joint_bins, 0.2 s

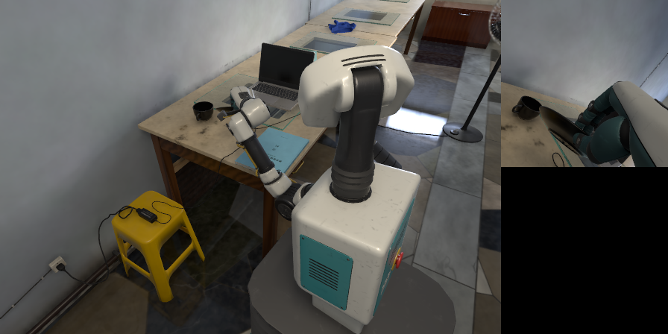R joints 38 6 111 -31 -73 23, 597 -363 1034, 53 -37 -77, 63 -44 64, 0, tips 14 36 124, 21 52 125, 6 48 123, -10 43 56, -22 42 51. Torso joints 251. Base. Camera -57 387 1579, 47 -60 -65, -80 -60 -2

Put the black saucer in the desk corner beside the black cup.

128 128 128 128 128 128 0 128 128 128 128 128 128 128 128 128 128 128 128 128 128 128 128 164 133 128
